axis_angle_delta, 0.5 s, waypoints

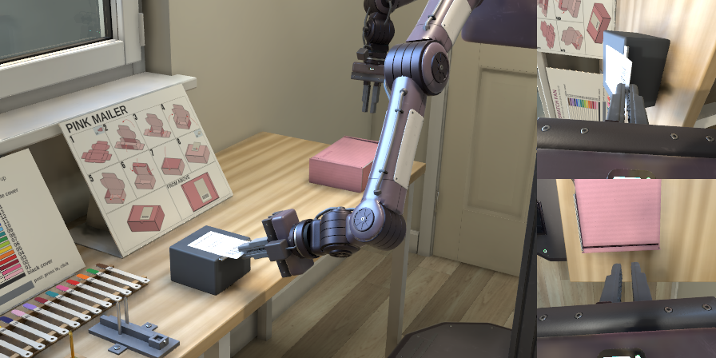R 435 -138 152, -1 21 -98, 100 7 0, 12. L 325 649 81, 92 -1 -40, -40 0 -92, 4. Base. Camera -362 1713 713, 48 -80 -36, -86 -52 1

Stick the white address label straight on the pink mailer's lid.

right position: 0.0 0.0 0.0; rotation: -0.81 0.58 -0.01 0.1
left position: 0.0 0.0 -0.2; rotation: -0.13 0.93 0.33 0.4; gripper: 0.0
base: 0.0 0.0 0.0
